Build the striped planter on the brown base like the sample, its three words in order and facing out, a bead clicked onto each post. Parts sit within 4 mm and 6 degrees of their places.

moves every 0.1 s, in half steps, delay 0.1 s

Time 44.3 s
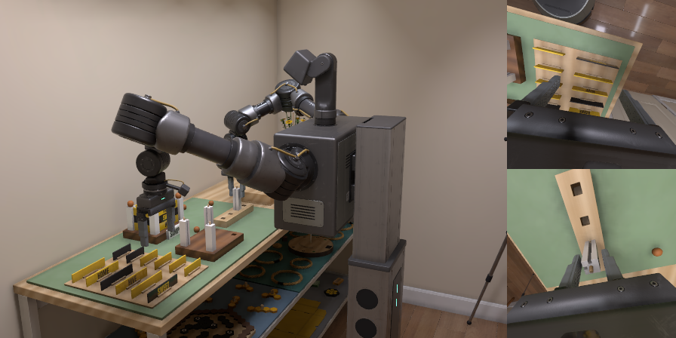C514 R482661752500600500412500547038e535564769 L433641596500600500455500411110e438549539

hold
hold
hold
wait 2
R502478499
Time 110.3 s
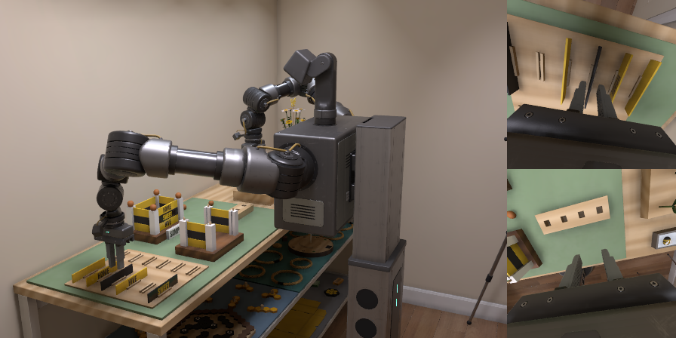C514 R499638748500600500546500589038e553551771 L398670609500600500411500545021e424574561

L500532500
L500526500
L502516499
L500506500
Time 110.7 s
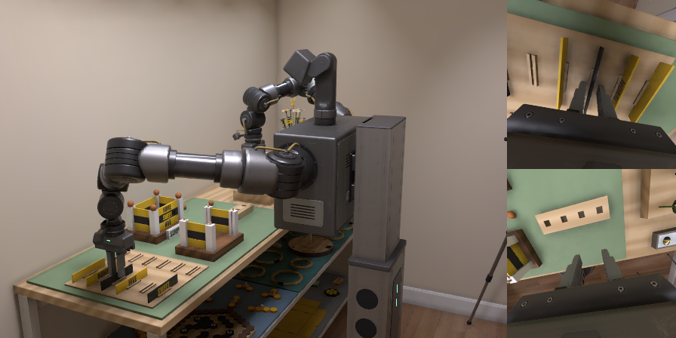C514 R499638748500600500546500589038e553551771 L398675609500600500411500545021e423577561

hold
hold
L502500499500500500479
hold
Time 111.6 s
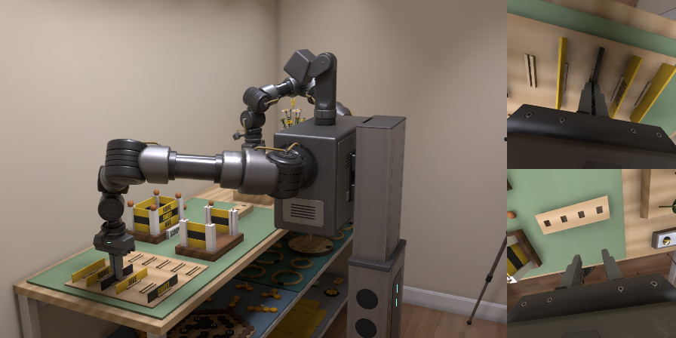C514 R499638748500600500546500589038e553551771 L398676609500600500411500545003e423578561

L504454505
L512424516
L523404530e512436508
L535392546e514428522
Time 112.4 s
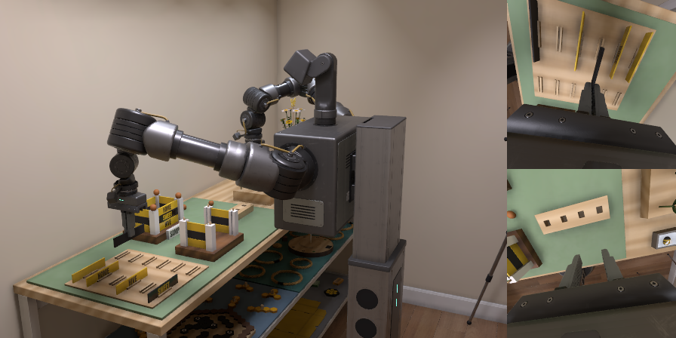C514 R499638747500600500546500589038e553551771 L410645625500600500411500545003e429555572

L577488605
L579498606
L577502605
L576502603
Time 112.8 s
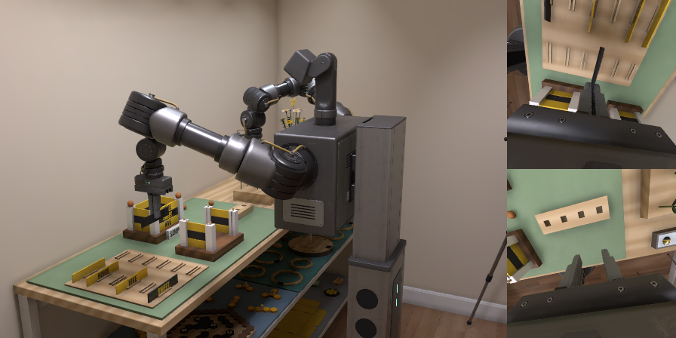C514 R499638748500600500546500589038e553551771 L426642647500600499411500545003e432553592

L577500605e531500600
L570498596e536498591
L563500585e537502582
L553504570e532506568
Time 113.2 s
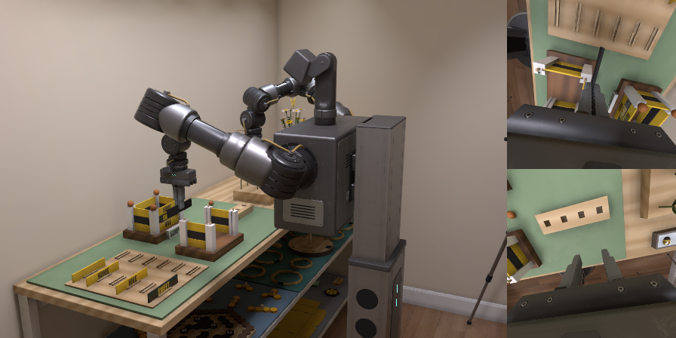C514 R499638748500600500546500589038e553551771 L442642668500600499411500545003e439554612

L541508554
L527514537
L515516521
L507510508
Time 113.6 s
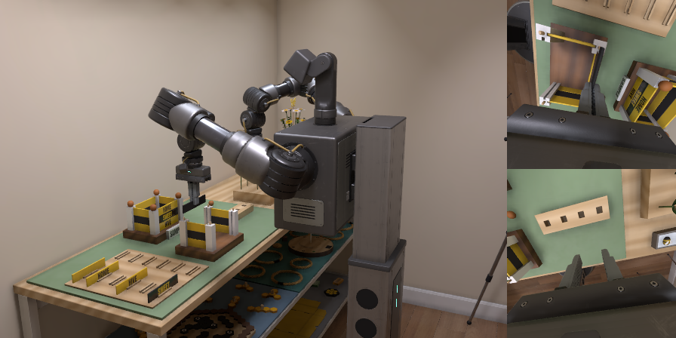C514 R499638748500600500546500589038e553551771 L450644678500600499411500545003e443556621

L501504502
L500500500
hold
hold
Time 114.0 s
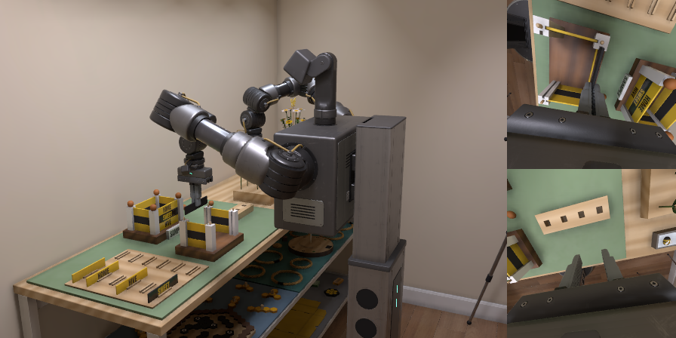C514 R499638748500600500546500589038e553551771 L450645679500600500411500545003e443556621

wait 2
L500510500
L501520502
L501522502
L498520501
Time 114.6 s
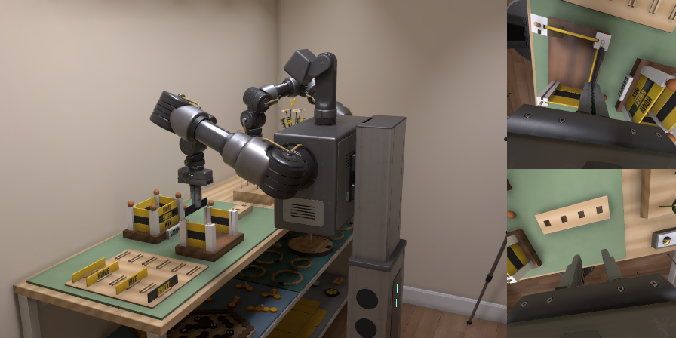C514 R499638748500600500546500589038e553551771 L450648679500600500411500545003e443558622

L500528500
L500540500
L500552500
L500556500
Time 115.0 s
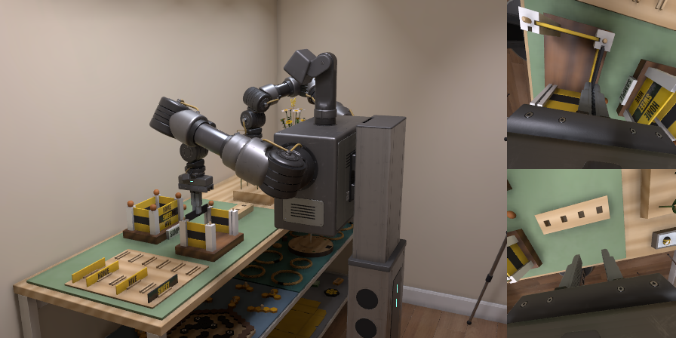C514 R499638748500600500546500589038e553551771 L450654680500600499411500545003e442564623

L502548499
L500532500
hold
L502504499
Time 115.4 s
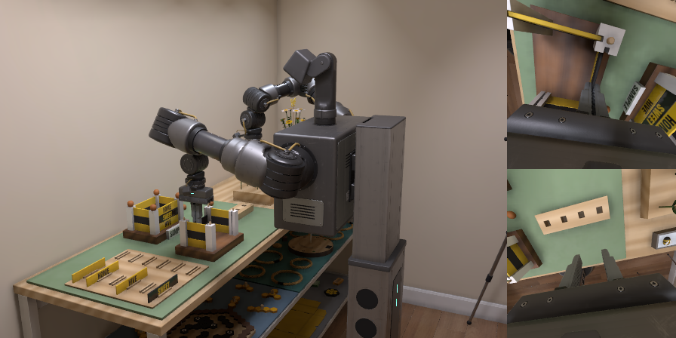C514 R499638748500600500546500589038e553551771 L450663680500600499411500545003e441569624

hold
hold
hold
L500500500500500500518
hold
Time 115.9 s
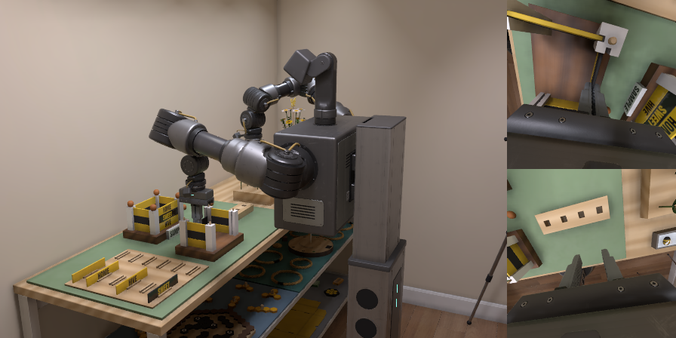C514 R499638748500600500546500589038e553551771 L450664679500600500411500545003e441569624

hold
hold
hold
hold
L499486498
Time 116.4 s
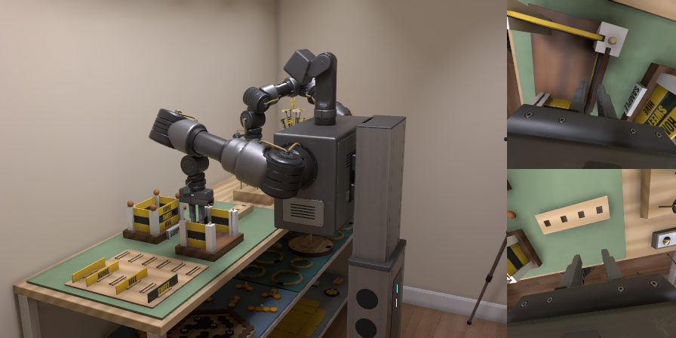C514 R499638748500600500546500589038e553551771 L450664679500600500411500545021e441569624

L497464497e502470490
L487436491e502448477
L475416480
L457422466
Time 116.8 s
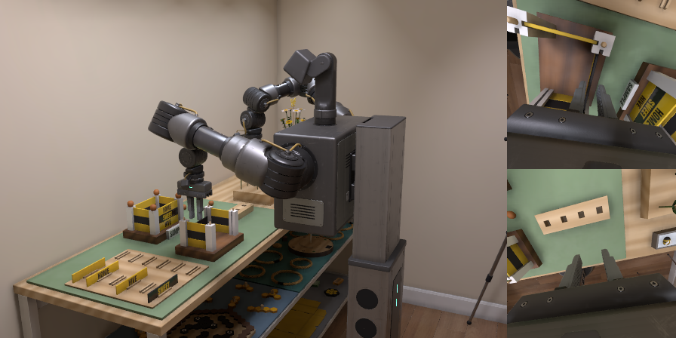C514 R499638748500600500546500589038e553551771 L447652678500600500411500545021e441561620

L440452452
L418482439
L402496426500500500500
L394502420e469496424
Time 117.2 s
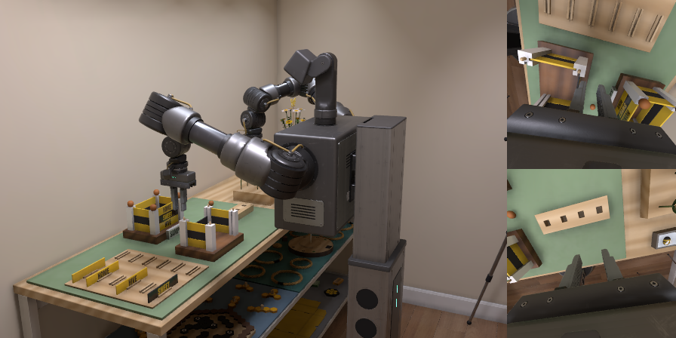C514 R499638748500600500546500589038e553551771 L432645666500600500411500546021e436557607

L390504415e474498427
L390512415e476508436
L390524415e477518443
L388538417e479526452
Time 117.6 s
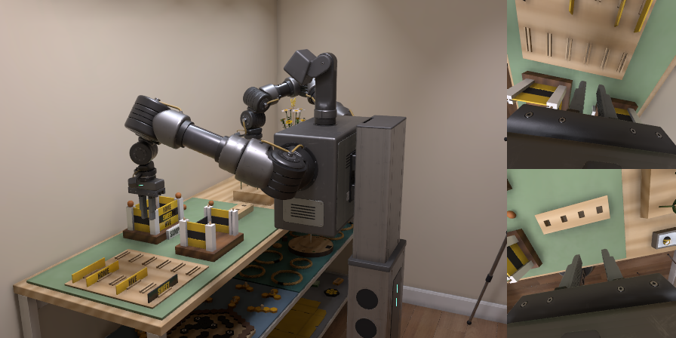C514 R499638748500600500546500589038e553551771 L409648648500600500411500546021e430558593

L387548415e479540460
L391554417e477558467
L399558423
L413556433e484568490
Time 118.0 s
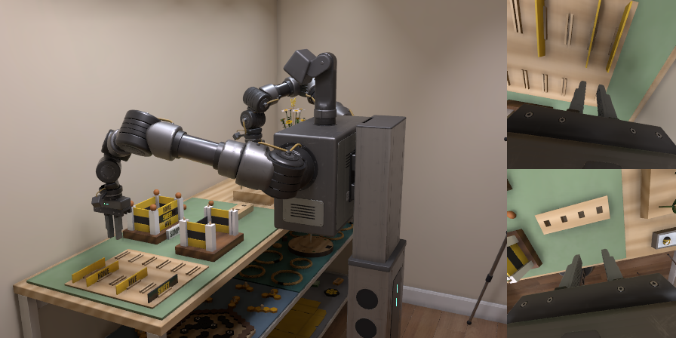C514 R499638748500600500546500589038e553551771 L389657633500600500411500545021e427565588

L429550448e490558501
L449540462501500502500e494546505
L466526476
L482512489
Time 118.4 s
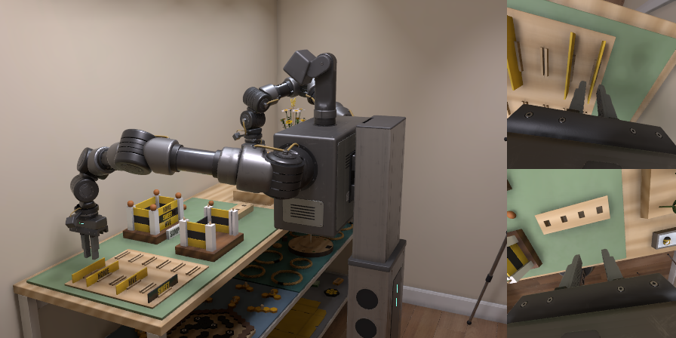C514 R499638748500600500546500589038e553551771 L375667622500600501411500546021e424577588

hold
L500500500
hold
hold
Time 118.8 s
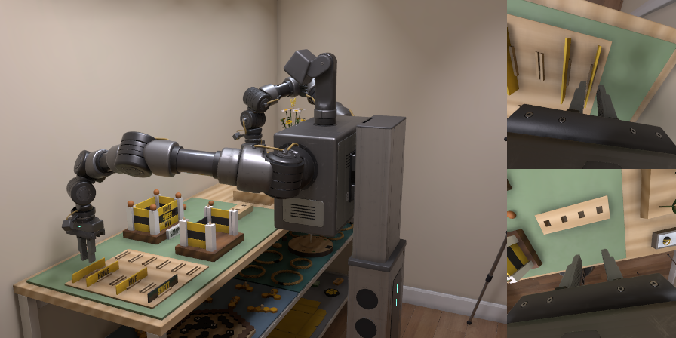C514 R499638748500600500546500589038e553551771 L374668621500600501411499546021e424579588

hold
L502512499
L502526499
L502534499
L500532500
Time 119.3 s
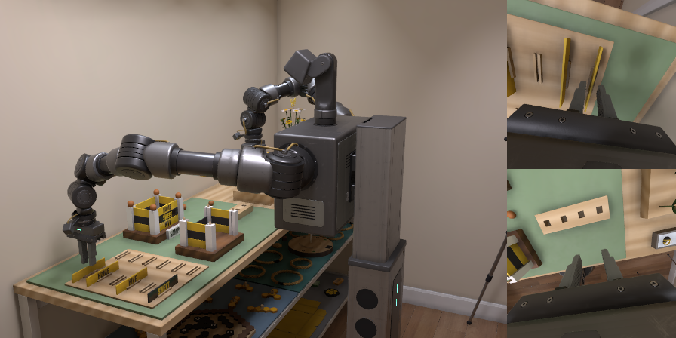C514 R499638748500600500546500589038e553551771 L374671621500600501411500546021e424581588

L500524500e500526503
L500514500e500522503
L500506500
hold
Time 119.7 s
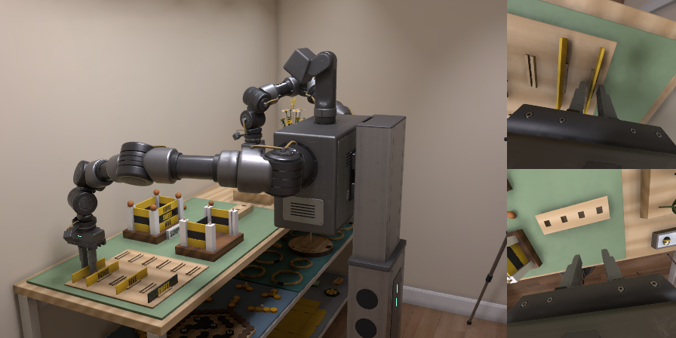C514 R499638748500600500546500589038e552551771 L374676621500600501411499546021e424586589

hold
L500500500500500500479
hold
hold
hold
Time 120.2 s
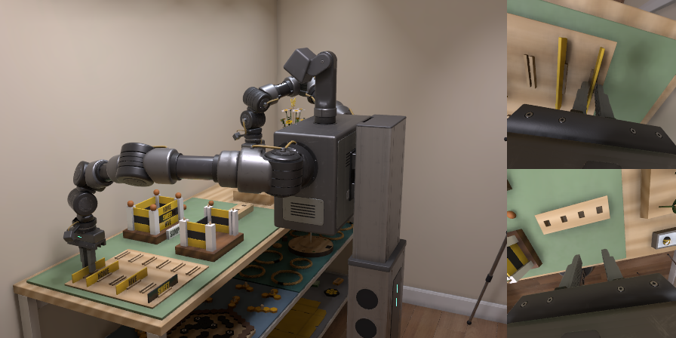C514 R499638748500600500546500589038e552551771 L374676621500600501411499546004e424586589

hold
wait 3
L500490500
L501478502
L511458506
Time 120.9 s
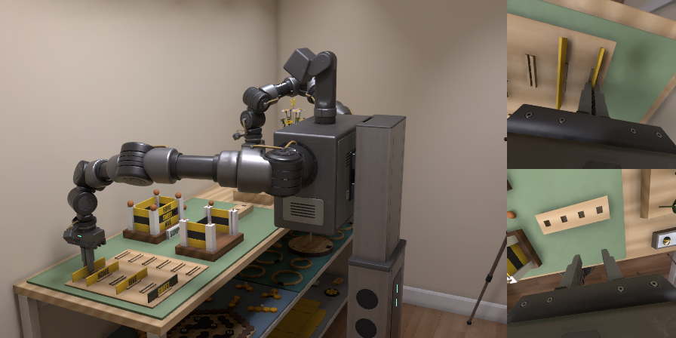C514 R499638748500600500546500589038e552551771 L374675621500600501411499546003e424586589

L522444516
L536432527
L551430538
L569426552e510438496
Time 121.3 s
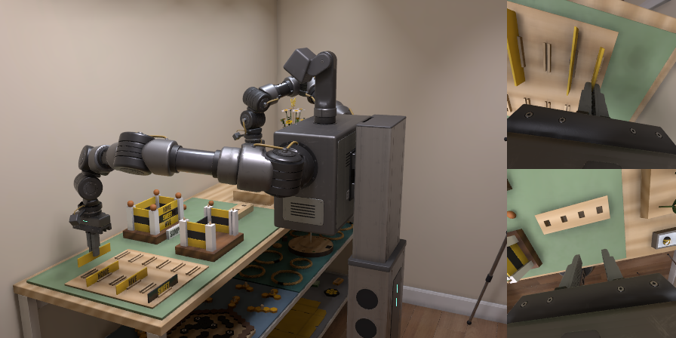C514 R499638748500600500546500589038e552551771 L381661627499600501411499546003e424575585

L583428563499500498500e516432510
L596430571e521430521
L604432577e525430532
L605450579e528440542
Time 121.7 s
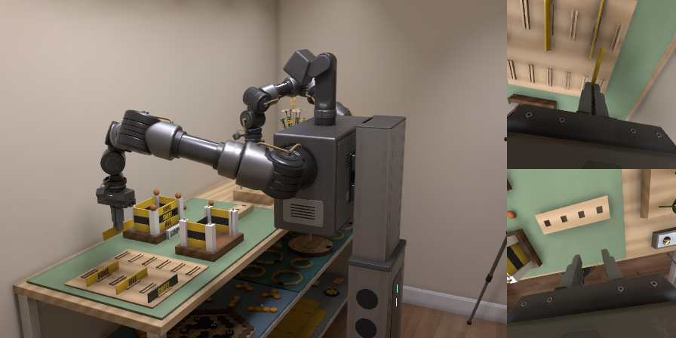C514 R499638748500600500546500589038e553551771 L400646641499600500411499546003e428561588

L605466579e526458549
L605484579e523478554
L602494578
L602500578
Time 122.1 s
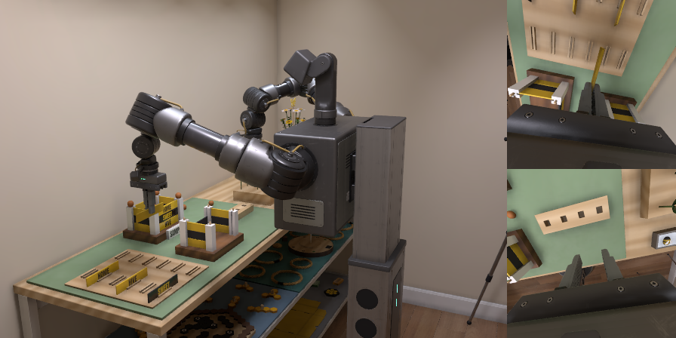C514 R499638748500600500546500589038e553551771 L421642657499600500411499546003e433555599

L602502578e532492573
L596502571e539482572
L583500563e538488565
L570502550
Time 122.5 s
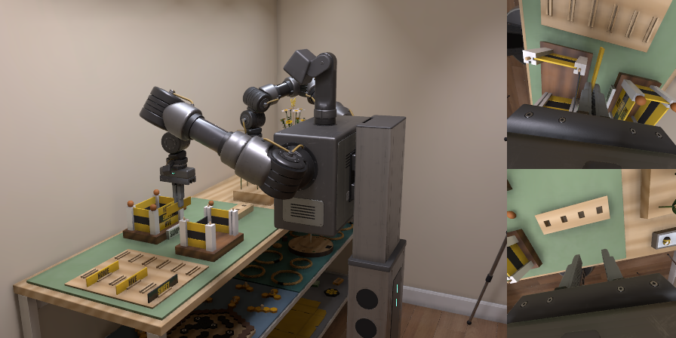C514 R499638748500600500546500589038e552551771 L441642672499600500411500546003e440553614

L554506541
L534512527
L522516516
L511512506
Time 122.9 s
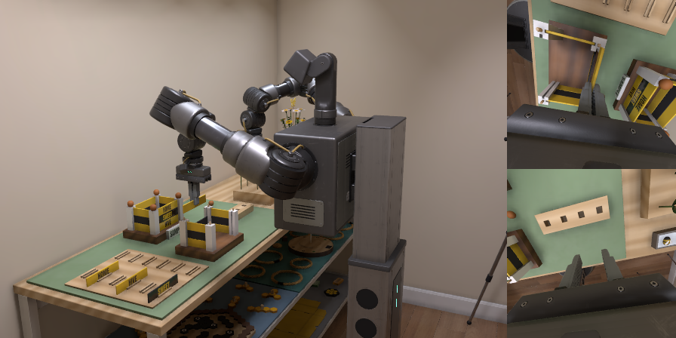C514 R499638748500600500546500589038e553551771 L449644679500600500411500545003e444554620

hold
L500500500
hold
L500500500499500498500
hold
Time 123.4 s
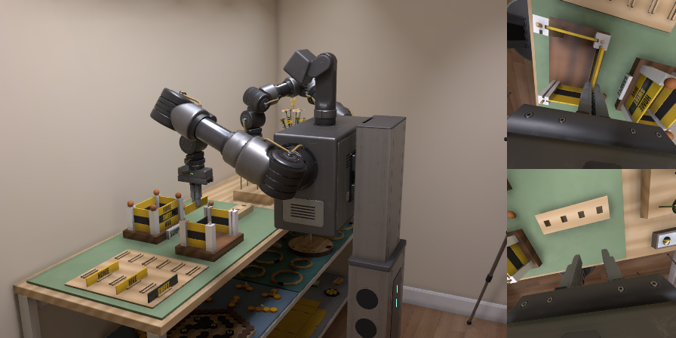C514 R499638748500600500546500589038e553551771 L450645679500600500411500546003e444555621

hold
hold
L500508500
L500518500
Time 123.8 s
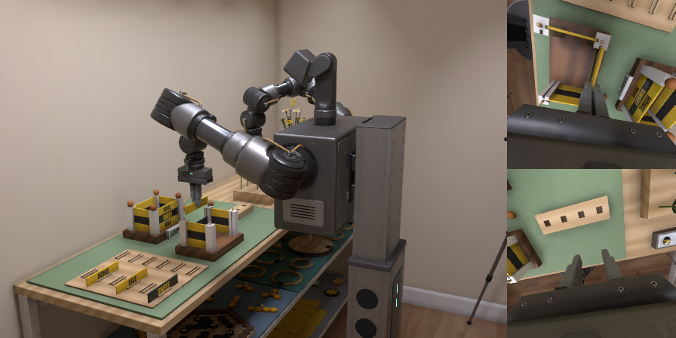C514 R499638748500600500546500589038e553551771 L450646679500600500411501546003e444556621

L500522500
L499522498
L499528498
L499534498
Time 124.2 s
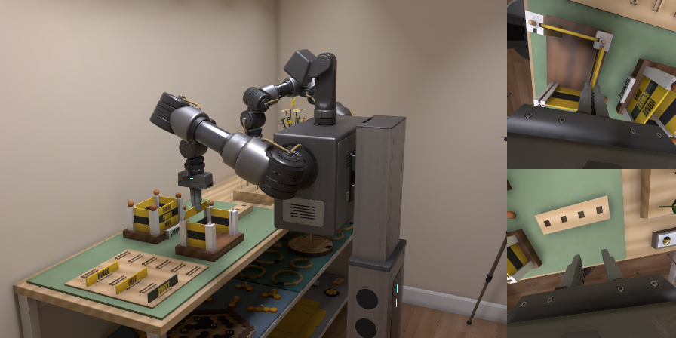C514 R499638748500600500546500589038e553551771 L450651679501600500411501546003e443559622

L500534500
L500528500
L500516500
hold
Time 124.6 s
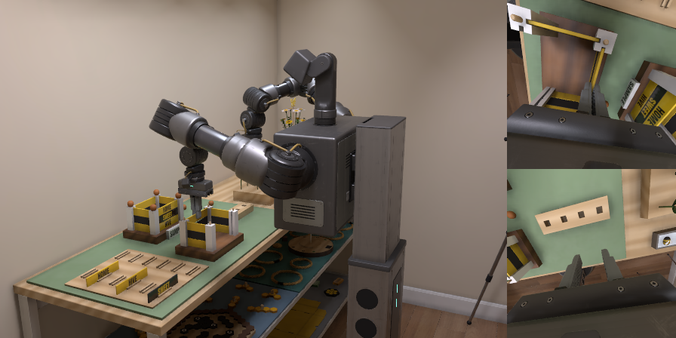C514 R499638748500600500546500589038e553551771 L450657679501600500411501546003e442563623

hold
L502500499500500500518
hold
L500500500
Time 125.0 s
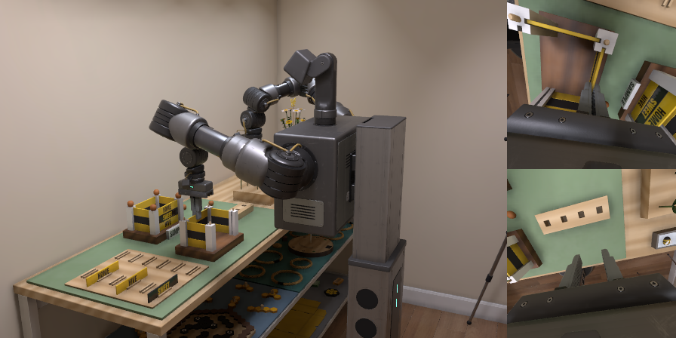C514 R499638748500600500546500589038e553551771 L450657679500600500411501546003e442563623

hold
hold
hold
L500496500
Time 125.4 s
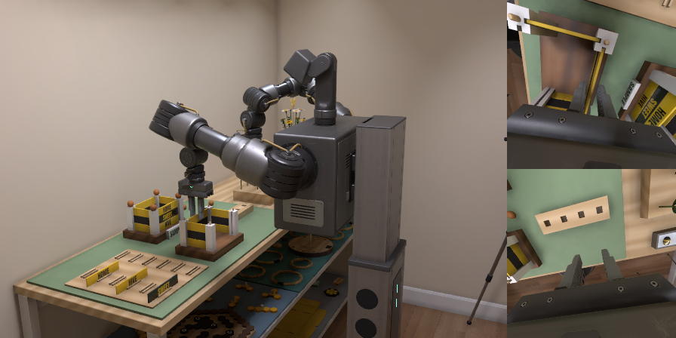C514 R499638748500600500546500589038e553551771 L450657679501600500411501546021e442563623

L499478498
L498460494e506464489
L493450482e502458477
L485454468
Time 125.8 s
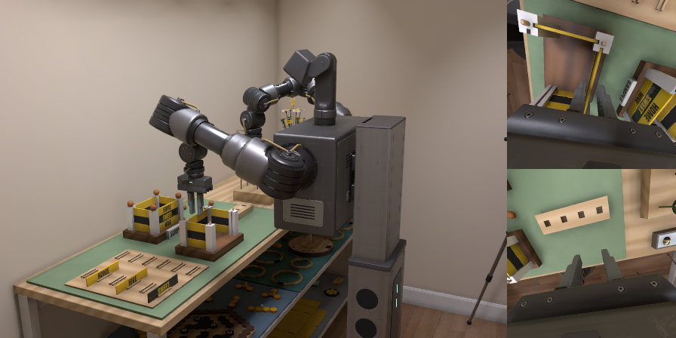C514 R499638748500600500546500589038e553551771 L449650678500600500411500546021e442558620

L474470448
L464490431500500500500
L454498413
L446502398
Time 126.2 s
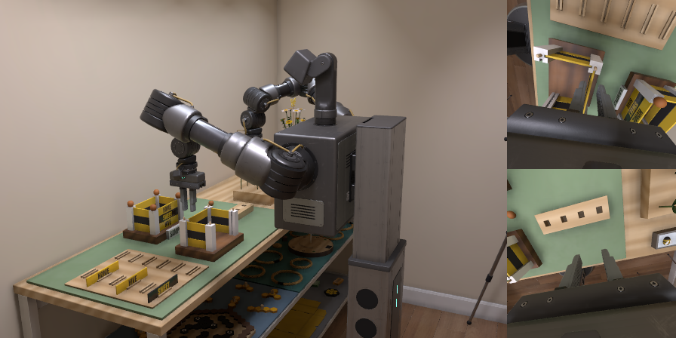C514 R499638748500600500546500589038e553551771 L442646664500600500411500546021e436555607

L444506390e467494394
L443512385
L442522384
L439532384
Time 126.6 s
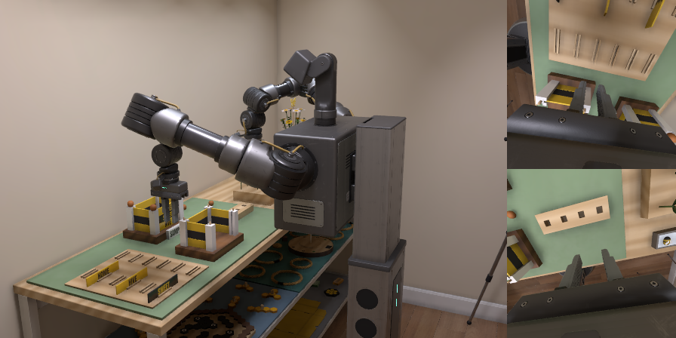C514 R499638748500600500546500589038e553551771 L430649641500600500411500546021e429555584

L440544385e483526398
L442550387
L447552395
L452552404500500503500
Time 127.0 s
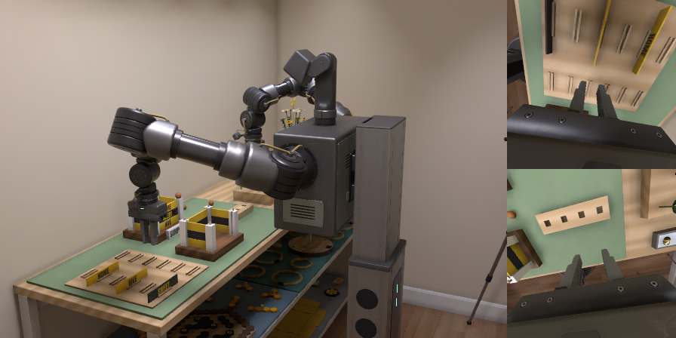C514 R499638748500600500546500589038e553551771 L418659617501600500411501546021e427562563

L460546421
L469540440e500538448
L479526460e500532463
L488516476
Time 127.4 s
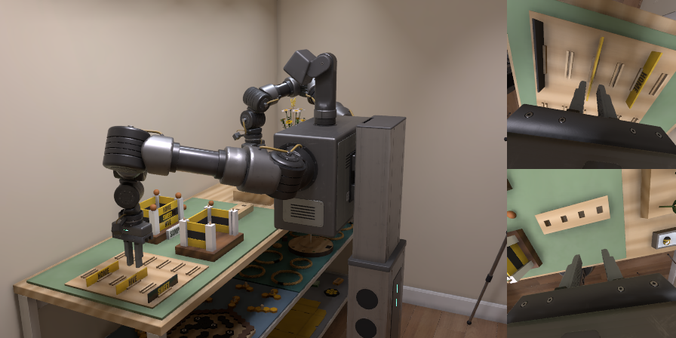C514 R499638747500600500546500589038e553551771 L411667604500600500411500546021e426570551

L494506490
hold
L500500500
hold
hold
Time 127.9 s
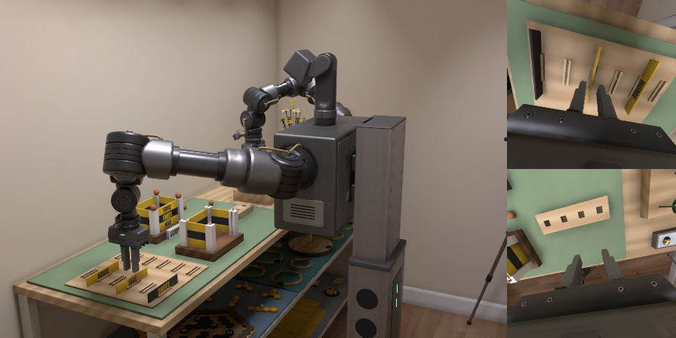C514 R499638748500600500546500589038e553551771 L411668602499600500411499546021e426571550

L500512500
L500524500
L500534500
L500532500
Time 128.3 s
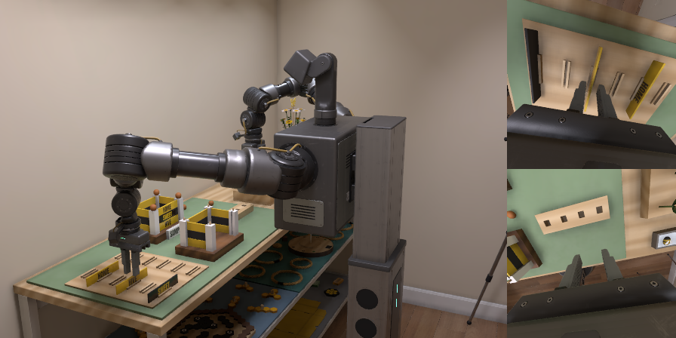C514 R499638748500600500546500589038e553551771 L410671602499600500411499546021e426572551

L501524502
L500514500
hold
L502502499
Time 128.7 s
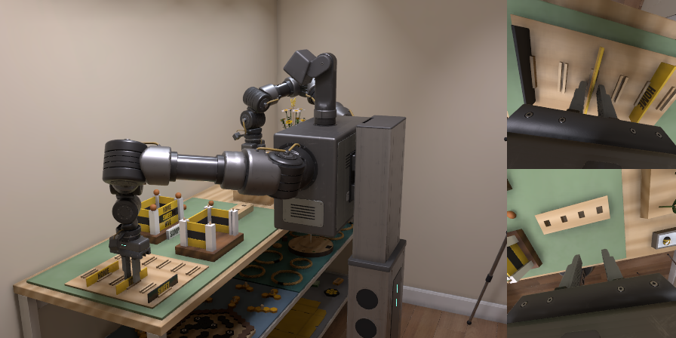C514 R499638748500600500546500589038e553551771 L411676602499600500411500546021e425576551

hold
L500500500500500500479
hold
hold
hold
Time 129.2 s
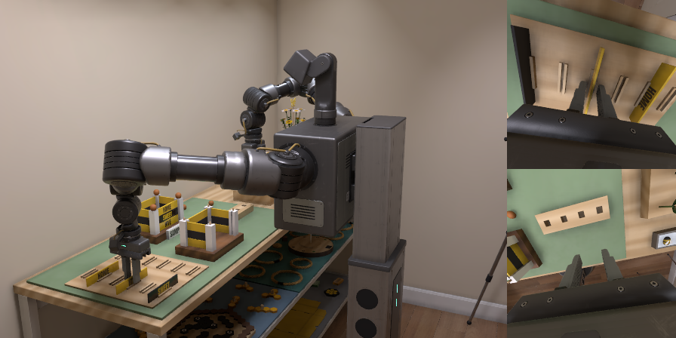C514 R499638748500600500546500589038e553551771 L411676602499600500411499546016e425576551

hold
hold
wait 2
L500490500
L503476503
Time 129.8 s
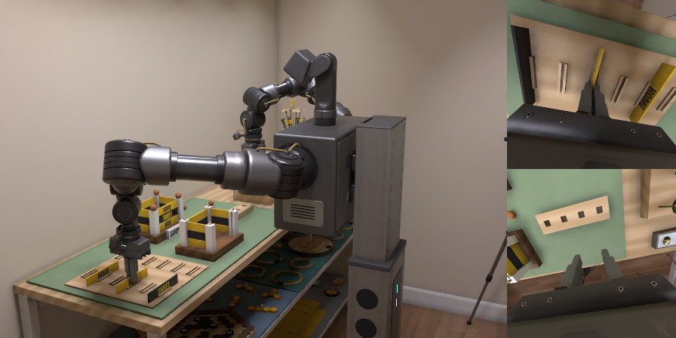C514 R499638748500600500546500589038e553551771 L411676602499600500411500546003e425576551

L512456511
L523440520
L536428538e506452522
L550424555e506446537
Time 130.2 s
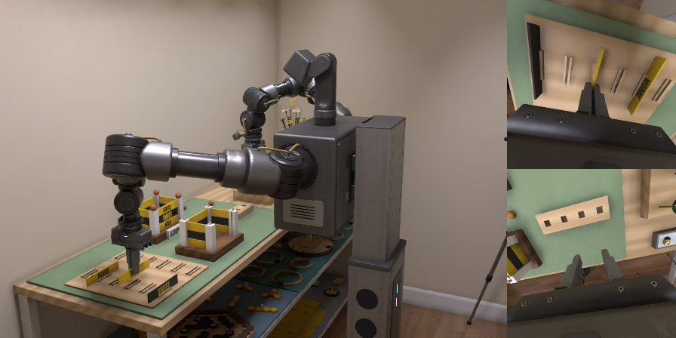C514 R499638747500600500546500589038e553551771 L414666605499600500411499546003e426569553

L567424572e505446554
L580426584500500497500e508446570
L588430593e511446586
L593438599e514450596
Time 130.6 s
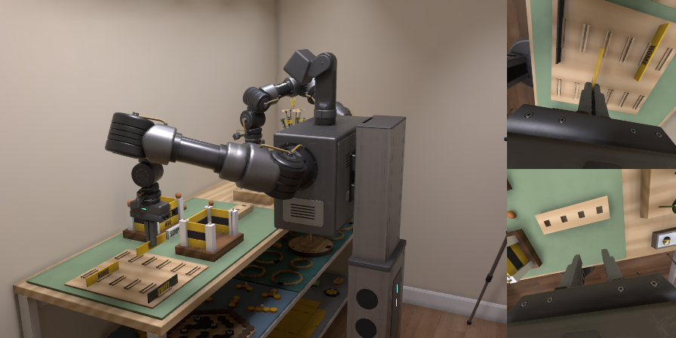C514 R499638748500600500546500589038e553551771 L428650621499600500411499546003e428557566

L596456602e518460606
L596476599
L595490600
L592496597
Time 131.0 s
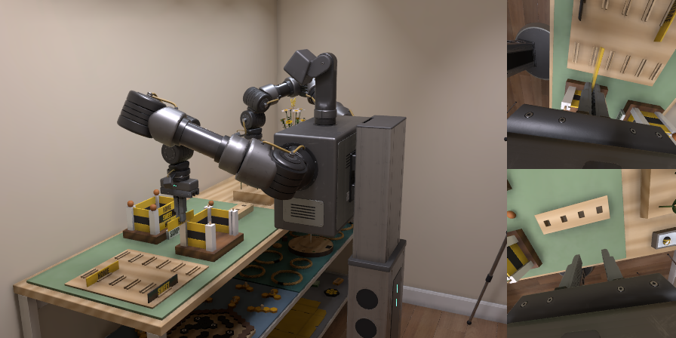C514 R499638748500600500546500589038e553551771 L448642642500600500411500546003e432551590

L588500593
L582500585e541498602
L567500572e539496582
L553502555
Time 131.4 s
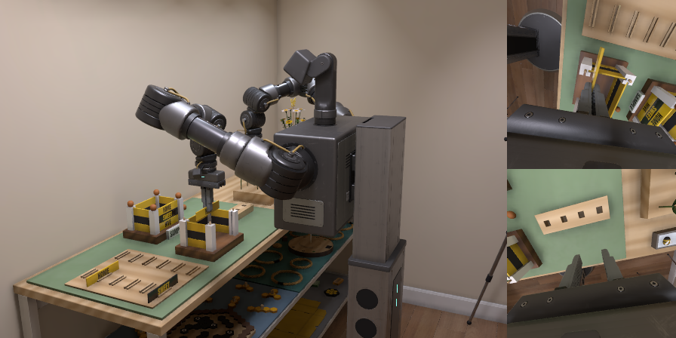C514 R499638748500600500546500589038e553551771 L464642659500600500411500546003e438551607

L536512535
L521520521
L508516509
hold
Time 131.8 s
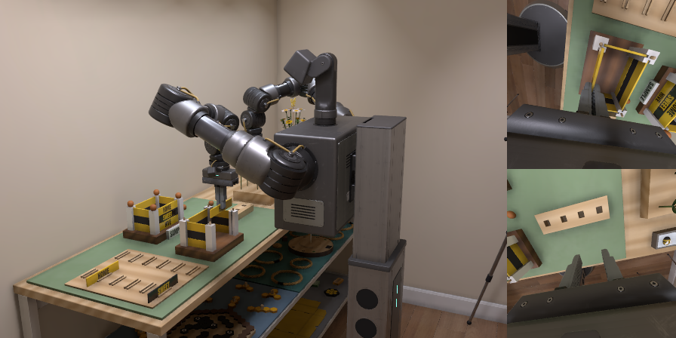C514 R499638748500600500546500589038e553551771 L472645668500600500411500546003e443553618

hold
hold
hold
hold
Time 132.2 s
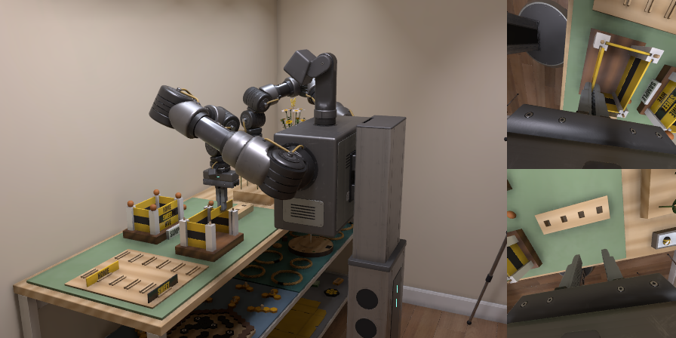C514 R499638748500600500546500589038e553551771 L472645668500600500411500546003e443553618

hold
L500502500
L499504498
L499512498
L500520500
L500524500
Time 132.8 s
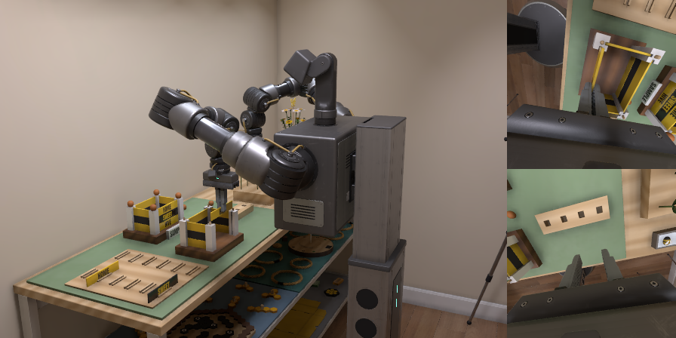C514 R499638748500600500546500589038e553551771 L472647668500600500411500546003e443554618

L500528500
L500546500
L500564500
L500574500
